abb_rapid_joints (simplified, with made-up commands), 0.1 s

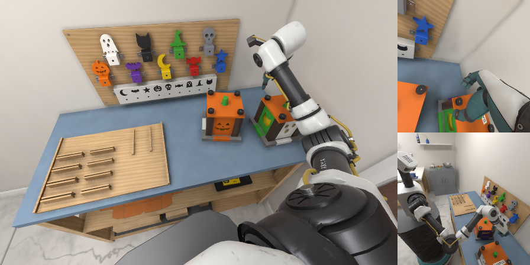R joints 28 58 100 30 -100 51, 460 -574 262, 0 1 -100, 60 -80 -1, 60, tips 14 9 124, 23 84 125, 6 84 125, -10 41 66, -21 39 59. Torso joints 346. Base. Head -29 49. Camera 78 -43 642, 55 -31 -77, -48 -88 1
MoveAbsJ [27.6,57.9,100.0,29.8,-99.6,51.1], v10, fine, tool0;
g_MoveTo 60.3;
Set_thumb [14.5,8.6,124.5];
Set_index [23.5,84.0,125.4];
Set_middle [6.3,83.8,125.2];
Set_ring [-10.0,40.7,66.2];
Set_little [-21.2,39.4,59.1];
Set_torso [345.9];
Set_base [0.0,0.0,0.0];
Set_head [-28.6,48.8];

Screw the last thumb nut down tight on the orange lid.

MoveAbsJ [28.0,57.5,99.6,29.4,-99.6,50.7], v20, fine, tool0;
g_MoveTo 60.4;
Set_thumb [14.6,8.7,124.5];
Set_middle [6.4,84.0,125.2];
Set_ring [-10.0,40.8,66.4];
Set_little [-21.1,39.7,59.0];
Set_head [-28.7,48.6];
